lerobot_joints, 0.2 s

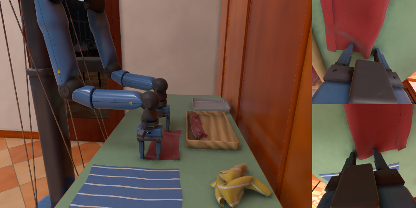R joints 6 1 89 0 -91 -96, 441 -256 14, 0 0 -100, 100 0 0, 54. L joints -29 11 77 0 -88 -61, 450 11 14, 0 0 -100, -100 0 0, 66. Torso joints 728. Base. Camera 568 -1043 468, -12 95 -29, 99 13 -1
{"right_j1.pos": 6.3, "right_j2.pos": 1.3, "right_j3.pos": 89.5, "right_j4.pos": -0.1, "right_j5.pos": -90.9, "right_j6.pos": -96.3, "right_grip.pos": 58, "left_j1.pos": -28.9, "left_j2.pos": 11.0, "left_j3.pos": 77.3, "left_j4.pos": 0.0, "left_j5.pos": -88.3, "left_j6.pos": -61.2, "left_grip.pos": 70, "t1.pos": 728.5, "forward.pos": 0.0, "left.pos": 0.0, "turn_left.pos": 0.0}

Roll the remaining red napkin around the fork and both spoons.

{"right_j1.pos": 6.2, "right_j2.pos": 1.2, "right_j3.pos": 89.4, "right_j4.pos": -0.1, "right_j5.pos": -90.8, "right_j6.pos": -96.2, "right_grip.pos": 49, "left_j1.pos": -29.0, "left_j2.pos": 11.1, "left_j3.pos": 77.4, "left_j4.pos": 0.0, "left_j5.pos": -88.5, "left_j6.pos": -61.2, "left_grip.pos": 62, "t1.pos": 728.5, "forward.pos": 0.0, "left.pos": -0.1, "turn_left.pos": 0.0}
